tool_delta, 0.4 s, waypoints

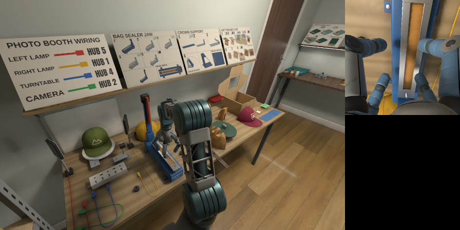R -34 636 609, -1 100 1, -99 -1 13, 77, tips 0 -49 158, 48 0 158, 0 48 157, -49 0 158. Base. Head -52 33. Camera 750, 0 55 84, 100 0 0

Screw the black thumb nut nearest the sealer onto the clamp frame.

R450445523500501487499i500500500m500500500r500500500 B500500500 E500501
